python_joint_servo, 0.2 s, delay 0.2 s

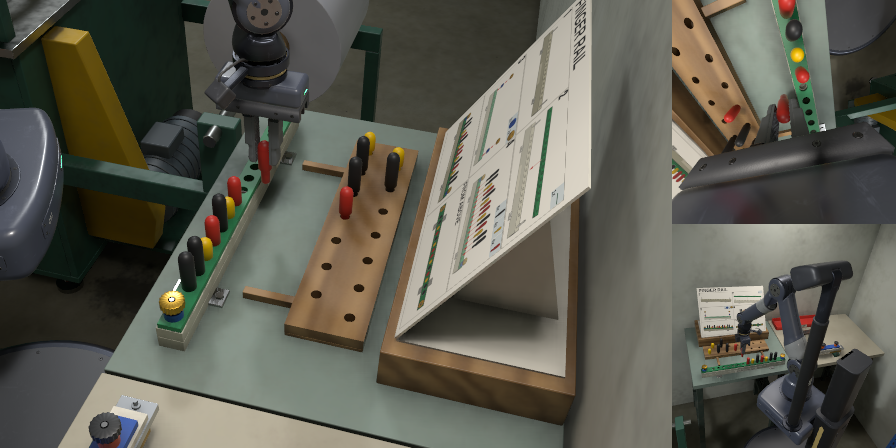R joints -4 35 101 -1 43 118, 455 24 118, 1 -1 -100, -92 40 -1, 17. Torso joints 514. Base. Camera 389 -804 745, 15 72 -67, 99 -16 4
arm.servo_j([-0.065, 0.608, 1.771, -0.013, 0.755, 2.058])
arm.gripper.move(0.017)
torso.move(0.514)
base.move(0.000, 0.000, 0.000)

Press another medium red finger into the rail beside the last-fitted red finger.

arm.servo_j([-0.117, 0.598, 1.878, -0.010, 0.662, 2.108])
arm.gripper.move(0.008)
